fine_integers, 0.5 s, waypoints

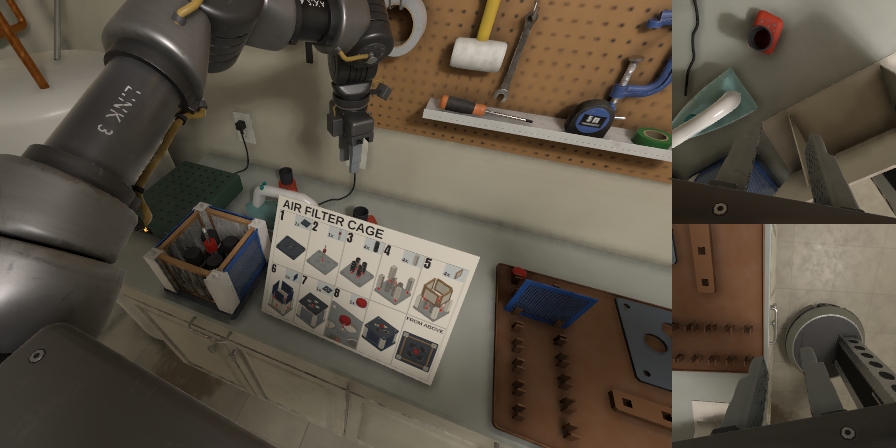R 340 -391 1197, 0 0 -100, -94 -33 0, 30. L 660 248 1192, 0 -1 -100, -66 -75 0, 40. Base. Head 25 46. Camera 124 34 1590, 63 29 -72, 42 -91 0
33979,-39137,119733,25626,-18172,-62,2992,66033,24764,119233,29331,-11102,54,3991,0,0,0,4302,8012

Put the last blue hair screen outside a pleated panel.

33911,-39194,119714,25627,-18177,-59,2992,65988,24759,119239,29338,-11102,57,3991,4,0,-3083,4289,8027
